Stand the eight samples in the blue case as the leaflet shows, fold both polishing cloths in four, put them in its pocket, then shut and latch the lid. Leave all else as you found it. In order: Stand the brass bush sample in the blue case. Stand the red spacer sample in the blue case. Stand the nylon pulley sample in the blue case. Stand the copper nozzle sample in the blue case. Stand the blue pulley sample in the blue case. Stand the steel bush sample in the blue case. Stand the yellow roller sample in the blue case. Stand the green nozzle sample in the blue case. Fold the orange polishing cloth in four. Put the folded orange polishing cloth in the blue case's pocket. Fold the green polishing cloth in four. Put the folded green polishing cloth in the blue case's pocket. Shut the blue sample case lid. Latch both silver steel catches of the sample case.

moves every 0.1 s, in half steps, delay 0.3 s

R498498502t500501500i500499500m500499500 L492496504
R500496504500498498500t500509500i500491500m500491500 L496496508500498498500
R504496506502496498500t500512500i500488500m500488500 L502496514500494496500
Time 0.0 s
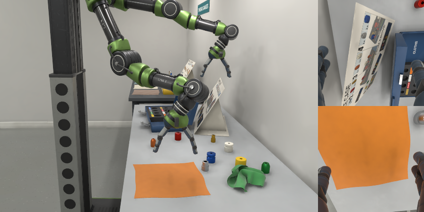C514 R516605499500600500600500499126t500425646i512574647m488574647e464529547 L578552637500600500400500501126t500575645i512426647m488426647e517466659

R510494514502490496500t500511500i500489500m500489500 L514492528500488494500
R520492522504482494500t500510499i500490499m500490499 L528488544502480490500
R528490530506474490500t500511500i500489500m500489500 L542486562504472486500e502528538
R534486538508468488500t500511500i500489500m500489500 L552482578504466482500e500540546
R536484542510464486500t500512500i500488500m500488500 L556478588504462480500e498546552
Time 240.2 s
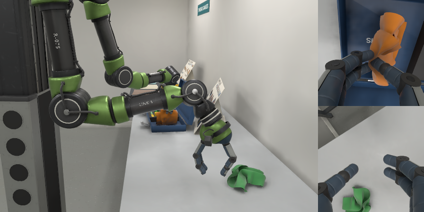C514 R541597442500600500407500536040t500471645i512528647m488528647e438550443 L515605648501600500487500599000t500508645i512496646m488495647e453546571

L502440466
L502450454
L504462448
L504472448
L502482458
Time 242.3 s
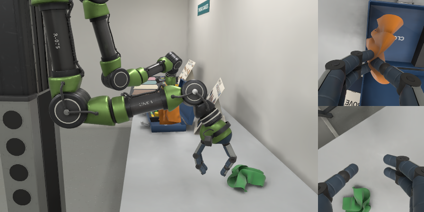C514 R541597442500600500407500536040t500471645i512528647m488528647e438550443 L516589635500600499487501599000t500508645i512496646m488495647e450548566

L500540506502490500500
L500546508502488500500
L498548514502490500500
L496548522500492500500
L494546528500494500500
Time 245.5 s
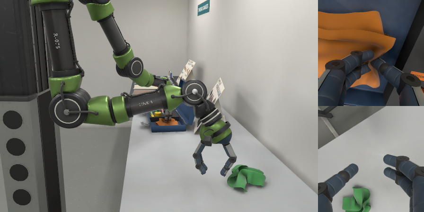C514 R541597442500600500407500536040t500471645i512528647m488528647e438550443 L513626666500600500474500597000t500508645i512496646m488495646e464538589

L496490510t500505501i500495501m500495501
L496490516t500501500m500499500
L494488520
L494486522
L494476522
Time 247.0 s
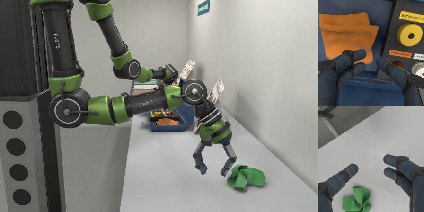C514 R541597442500600500407500536040t500471645i512528647m488528647e438550443 L512604668500600500484500599015t500517645i512484647m488485647e459542583

L520490382500528500500
L520496380498526500500
L520498380498524500500
L520498380498524500500
L520498380498524500500
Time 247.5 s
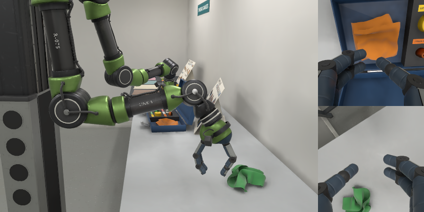C514 R541597442500600500407500536040t500471645i512528647m488528647e438550443 L515598647500600501505499600015t500517645i512484647m488485647e451547569

L520498380500524500500
L520500382500524500500
L522500382498524500500
L522500382498524500500
L524500382498524500500
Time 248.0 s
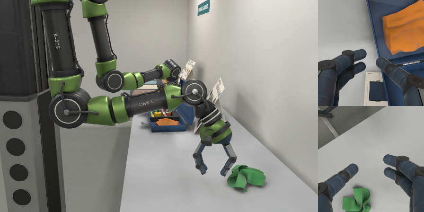C514 R541597442500600500407500536040t500471645i512528647m488528647e438550443 L520597621499600501524499597015t500517645i512484647m488485647e443550558

L526498382498524500500
L528500382498524500500
L532498384498526498500
L534500384498526498500
L538500386498528500500
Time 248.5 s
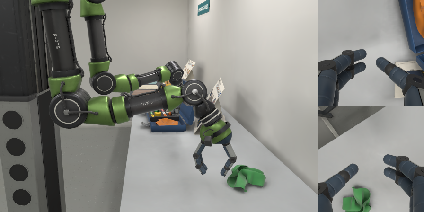C514 R541597442500600500407500536040t500471645i512528647m488528647e438550443 L524598600499600501538499593015t500517645i512484647m488485647e437550554

L540500386498528500500
L542500388498528500500
L544500388498528500500
L546500390498528500500
L546498390498530500500
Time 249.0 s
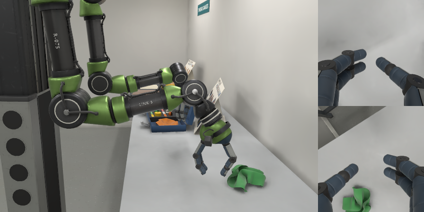C514 R541597442500600500407500536040t500471645i512528647m488528647e438550443 L532598577499600501555500584015t500517645i512484647m488485647e437550553

L546498390498530500500
L546498388498530498500
L546498390500528498500
L542498398500526498500
L538498410498524500500
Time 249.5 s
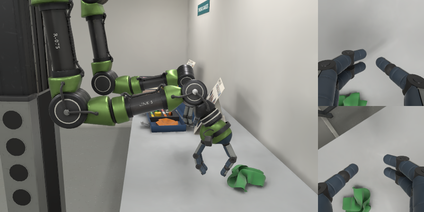C514 R541597442500600500407500536040t500471645i512528647m488528647e438550443 L541598554499600501570500571015t500517645i512484647m488485647e444550551

L528498430498518500500
L520500452498512500500
L510500472
hold
hold
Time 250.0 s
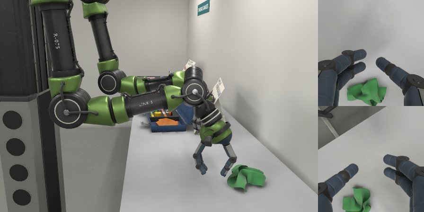C514 R541597442500600500407500536040t500471645i512528647m488528647e438550443 L549598536499600501581500559015t500517645i512484647m488485647e452549547

hold
L498498500
hold
Rt500504500i500496500m500496500 Lt500504500i500496500m500496500
R502494506500502500500t500505500i500495500m500495500 L500494504t500509500i500491500m500491500
R508486514500506500500t500505500i500495500m500495500 L502488508
R520472530500510500500t500505500i500495500m500495500 L508474514
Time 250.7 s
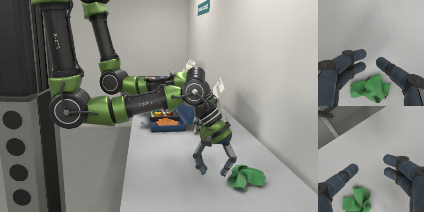C514 R541597442500600500407500536040t500471645i512528647m488528647e438550443 L550598533500600500582500557015t500517645i512484647m488485647e453548547

R534458546500516500500t500501500i500499500m500499500 L514464520500498500500
R546446562500522500500t500506499i500495499m500495499 L518452526500496500500
R552436572500526500500t500502500i500498500m500498500 L520446532
R556432580500530500500t500508497i500494498m500494498 L524440534500496500500
R558430582500530500500t500499500i500501500m500500501 L524438536500494500500
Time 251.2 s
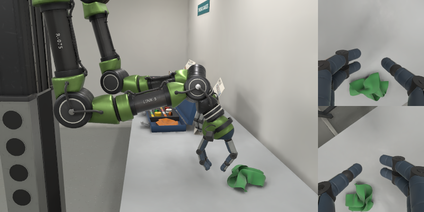C514 R544593447500600500409500541028t500477645i512522647m488522647e445550444 L552594535500600500582500558032t500525646i512476647m488476647e455548547

R560436586500530500500t500499501i500500501 L524438536
R562440588500530500500m500501501 L524436536500494500500
R562446590500532500500 L524438536
R564452594500534500500 L524438534500494500500
R564460596500534500500 L524436536
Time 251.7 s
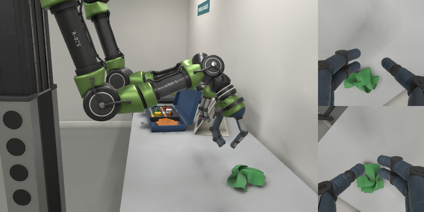C514 R557580463500600500419500559022t500480645i512519646m488519647e464545451 L557582542500600500580500560033t500525646i512475647m488476647e461546547

R564466598500534500500 L524436534500494498500
R564470598500534498500 L522436536
R564474598500534498500 L522438534500494500500
R560478592500532498500 L520442532
R552482582500528500500 L520448528500496500500
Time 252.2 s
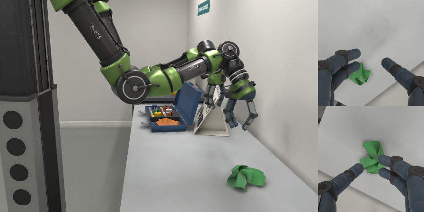C514 R570572481499600500435500576023t500480646i512519647m488519647e483533464 L562570549500600500577500563033t500526646i512475647m488476647e469544548

R540486562502522500500 L514460520
R526488542502516498500 L510470514
R512492522 L502482506500498500500
R504494508
hold
